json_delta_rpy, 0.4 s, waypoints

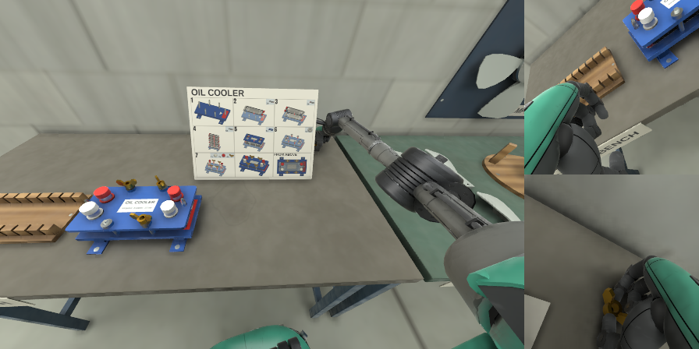R 716 -443 846, 1 4 -100, 92 -39 0, 6, tips 17 31 107, 18 60 108, 6 44 66, -10 41 58, -22 40 53. L 300 463 979, 0 0 -100, -99 17 0, 27, tips 16 -18 107, 16 -76 108, 7 -43 74, -10 -40 66, -22 -39 60. Base. Head -15 36. Camera 140 -23 1297, 70 -21 -68, -26 -97 3

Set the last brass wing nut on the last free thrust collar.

{"right": {"position": {"x": -1.9, "y": -11.3, "z": 10.4}, "grip": 0.00, "thumb": {"thumb_x": 0.5, "thumb_y": 7.6, "thumb_z": -3.7}, "index": {"index_x": 1.4, "index_y": -10.0, "index_z": -4.8}, "middle": {"middle_x": 0.0, "middle_y": 0.5, "middle_z": -2.7}, "ring": {"ring_x": 0.0, "ring_y": 0.6, "ring_z": -1.3}, "little": {"little_x": 0.0, "little_y": 1.0, "little_z": -2.1}}, "left": {"position": {"x": 0.2, "y": -0.1, "z": 0.1}, "grip": 0.29, "thumb": {"thumb_x": 0.1, "thumb_y": -0.1, "thumb_z": 0.0}, "index": {"index_x": -0.1, "index_y": 0.1, "index_z": 0.0}, "middle": {"middle_x": 0.0, "middle_y": -0.1, "middle_z": -0.7}, "ring": {"ring_x": 0.0, "ring_y": -0.1, "ring_z": -0.5}, "little": {"little_x": 0.2, "little_y": 0.1, "little_z": 0.0}}, "base": {"forward": -0.1, "left": 0.0, "turn_left": 0.0}}
